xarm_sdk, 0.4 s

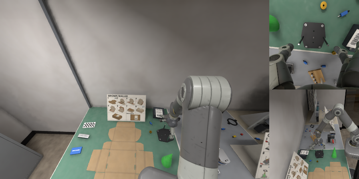R 509 15 135, 2 0 -100, 94 33 2, 131, tips 0 -79 176, 30 124 157, 0 76 178, -30 125 157. Base. Camera 23 181 903, 75 22 -62, 28 -96 0
arm.set_servo_cartesian([509.1, 14.8, 134.6, 178.8, 0.4, 109.5])
arm.set_gripper_position(731)
arm.move_thumb(0.0, -78.7, 176.1)
arm.move_index(30.3, 124.3, 157.1)
arm.move_middle(0.0, 75.6, 178.0)
arm.move_ring(-30.3, 124.6, 156.9)
base.move(0.0, 0.0, 0.0)

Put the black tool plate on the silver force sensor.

arm.set_servo_cartesian([508.1, 13.2, 102.7, 178.9, 0.3, 109.5])
arm.set_gripper_position(734)
arm.move_thumb(0.0, -79.1, 176.2)
arm.move_index(30.3, 123.8, 157.4)
arm.move_middle(0.0, 76.0, 177.9)
arm.move_ring(-30.3, 124.7, 156.7)
